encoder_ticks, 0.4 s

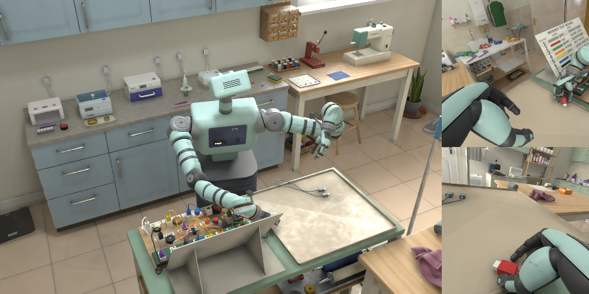R joints 78 8 -30 46 105 -87 13, 572 115 18, -45 29 -84, 53 85 1, 15, tips 15 21 104, 13 59 105, 5 37 62. L joints 27 76 31 118 132 -109 82, 430 334 243, 0 -51 -86, -100 0 0, 16, tips 13 -19 105, 12 -59 105, 5 -36 62. Torso joints 184. Base. Camera 1916 -290 1320, -83 12 -55, 16 99 -2
2940,2134,1705,2577,3245,1062,2195,15,15,21,104,13,59,105,5,37,62,2351,2909,2400,3392,3545,809,2980,16,13,-19,105,12,-59,105,5,-36,62,184,0,0,2048

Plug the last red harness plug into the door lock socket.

2942,2133,1706,2569,3247,1061,2191,9,13,24,104,13,55,105,5,37,62,2352,2910,2399,3391,3544,810,2980,16,13,-19,105,12,-59,106,5,-37,62,184,0,0,2048
